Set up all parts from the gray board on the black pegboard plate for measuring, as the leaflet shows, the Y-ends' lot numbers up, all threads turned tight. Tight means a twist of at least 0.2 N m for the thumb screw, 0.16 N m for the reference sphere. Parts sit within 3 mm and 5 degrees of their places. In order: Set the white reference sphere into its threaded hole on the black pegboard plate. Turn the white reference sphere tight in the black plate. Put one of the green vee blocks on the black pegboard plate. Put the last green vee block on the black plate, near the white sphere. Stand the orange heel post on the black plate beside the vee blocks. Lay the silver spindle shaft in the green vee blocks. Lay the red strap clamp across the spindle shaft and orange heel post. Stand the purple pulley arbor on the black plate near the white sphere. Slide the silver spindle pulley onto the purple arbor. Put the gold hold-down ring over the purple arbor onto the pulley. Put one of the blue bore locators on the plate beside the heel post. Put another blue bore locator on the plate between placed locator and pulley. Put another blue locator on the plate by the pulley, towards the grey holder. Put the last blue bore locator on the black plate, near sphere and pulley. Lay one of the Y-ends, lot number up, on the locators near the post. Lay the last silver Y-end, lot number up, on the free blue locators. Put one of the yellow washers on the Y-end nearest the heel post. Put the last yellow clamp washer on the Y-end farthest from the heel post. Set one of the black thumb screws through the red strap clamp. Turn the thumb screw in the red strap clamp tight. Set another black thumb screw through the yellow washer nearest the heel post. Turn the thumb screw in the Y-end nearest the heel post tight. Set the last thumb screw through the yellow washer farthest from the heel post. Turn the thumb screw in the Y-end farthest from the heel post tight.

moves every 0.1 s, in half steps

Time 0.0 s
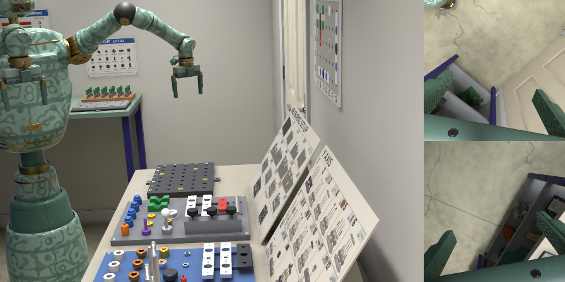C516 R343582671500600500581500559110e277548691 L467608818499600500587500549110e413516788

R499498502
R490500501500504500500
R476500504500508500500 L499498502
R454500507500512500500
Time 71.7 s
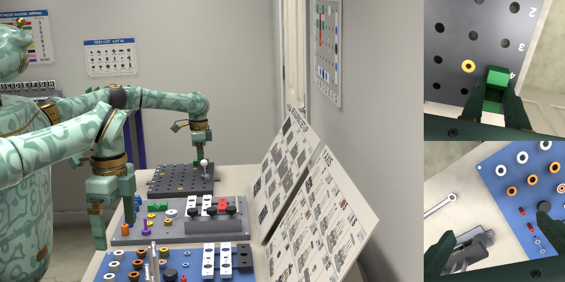C516 R442612487500600500532500595110e392563435 L479650704500600500503500600024e410582687

hold
hold
L500502500500500500512
hold
hold
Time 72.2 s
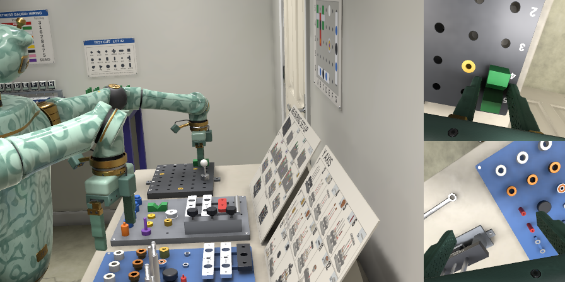C516 R442612487500600500532500595110e392563435 L480650704500600500504500600036e410582687

hold
L497490501
L497472501
L498454499
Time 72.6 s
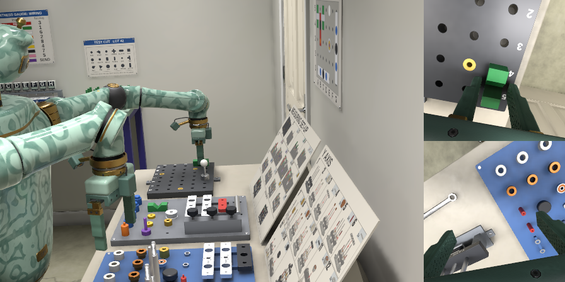C516 R442612487500600500532500595110e392563435 L479648704500600500503500600036e410581687

L499438495
L491446469
L477472430
L467492400
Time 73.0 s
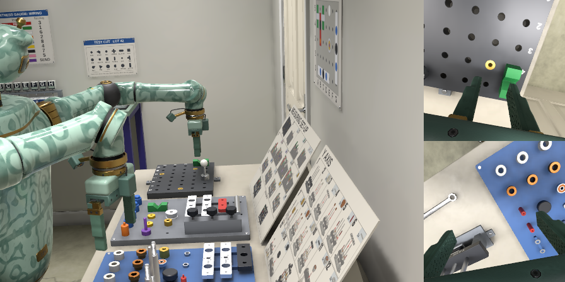C516 R442612487500600500532500595110e392563435 L477638697501600501503499600036e405579689

L464500389
L465502388
L462502388
L462502388e498492503
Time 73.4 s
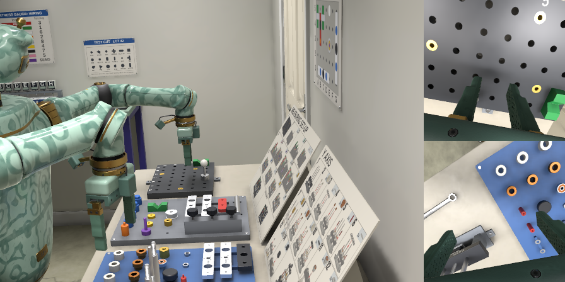C516 R442612487500600500532500595110e392563435 L470638674501600501503499600036e399580692

L464502389
L465502388
L463504387
L462502388
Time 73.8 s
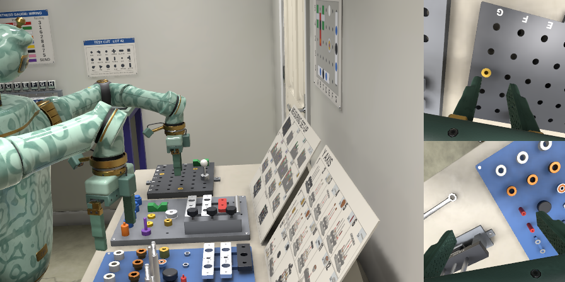C516 R442612487500600500532500595110e392563435 L463638651501600501503499600036e402578691

L462502388
L462502388e553474471
L463502387e559468461
L464502389499500502500e561472457
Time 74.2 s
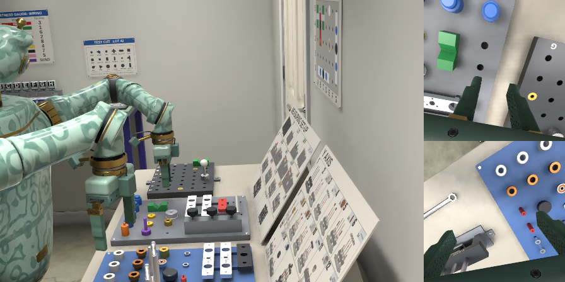C516 R442612487500600500532500595110e392563435 L454639624501600501503499600036e412573685

L463504391
L469512411
L482526445
L490528473
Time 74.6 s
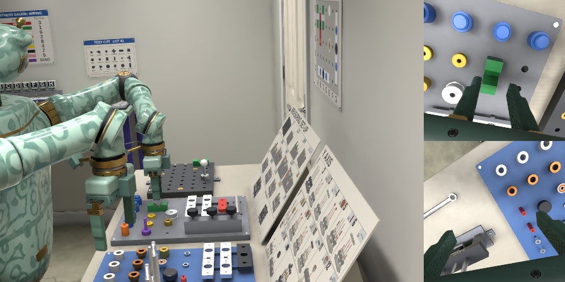C516 R442612487500600500532500595110e392563435 L449642609501600501503499600036e424570675

hold
hold
hold
L500500500
hold
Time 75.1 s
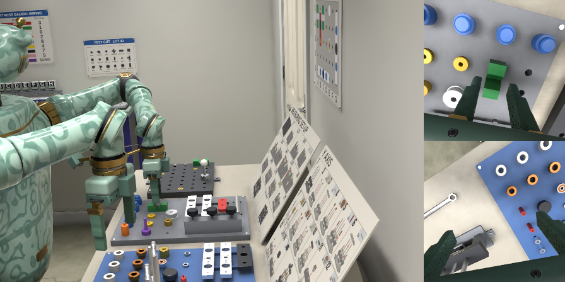C516 R442612487500600500532500595110e392563435 L449643608501600500504500600036e425571674

L500500500
L500500500
hold
L500500500
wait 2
L498514499
L498528499
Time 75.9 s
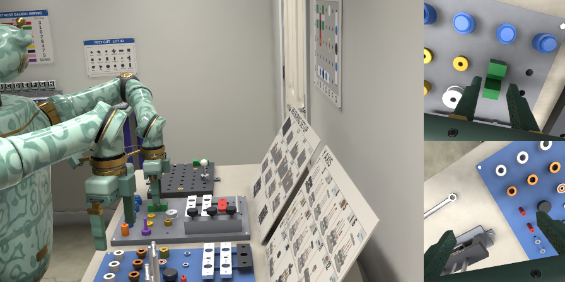C516 R442612487500600500532500595110e392563435 L449644608501600500504500600036e425572674

L498532499
L500528500
L498516499
hold
